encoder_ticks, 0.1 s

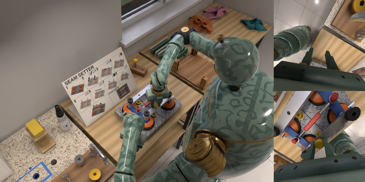R joints 95 25 -105 118 109 -91 168, 357 -68 153, 0 0 -100, -73 -69 0, 28. L joints 49 48 -57 130 112 -132 -151, 344 200 141, 0 0 -100, 100 2 0, 41. Torso joints 366. Base. Camera 114 613 1123, 30 -57 -77, -87 -49 2
3124,2335,849,3395,3284,1011,3957,28,2604,2589,1395,3527,3322,544,335,41,366,0,0,2048

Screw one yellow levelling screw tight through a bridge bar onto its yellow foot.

3127,2331,848,3391,3287,1007,3959,38,2603,2589,1396,3527,3321,544,334,41,366,0,0,2048
